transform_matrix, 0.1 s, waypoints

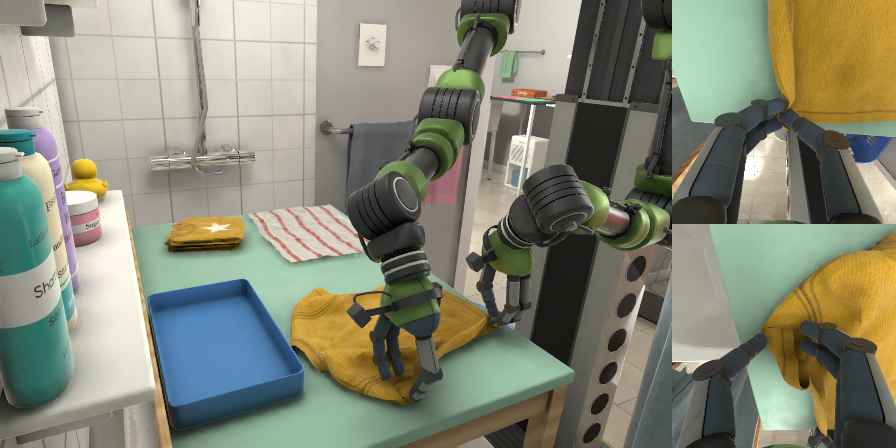R 578 258 827, 0 0 -100, 6 -100 0, 36, tips 0 -27 146, 12 25 147, -12 26 147. L 347 188 832, 0 0 -100, 1 -100 0, 0, tips 0 4 145, 12 -7 147, -12 -7 146. Base. Camera 895 693 1238, -41 -85 -34, -91 42 3
right matrix: 0.998 0.063 -0.003 0.578 0.063 -0.998 0.003 0.258 -0.003 -0.003 -1.000 0.827; gripper: 0.036; thumb: 0.000 -0.027 0.146; index: 0.012 0.025 0.147; middle: -0.012 0.026 0.147
left matrix: 1.000 0.006 0.001 0.347 0.006 -1.000 0.003 0.188 0.001 -0.003 -1.000 0.832; gripper: 0.000; thumb: 0.000 0.004 0.145; index: 0.012 -0.007 0.147; middle: -0.012 -0.007 0.146
base: 0.000 0.000 0.000

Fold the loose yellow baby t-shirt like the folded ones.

right matrix: 0.998 0.064 -0.003 0.578 0.064 -0.998 0.003 0.259 -0.003 -0.003 -1.000 0.828; index: 0.012 0.026 0.147
left matrix: 1.000 0.006 -0.001 0.348 0.006 -1.000 -0.001 0.188 -0.001 0.001 -1.000 0.832; thumb: 0.000 -0.027 0.123; index: 0.012 0.018 0.133; middle: -0.012 0.016 0.133
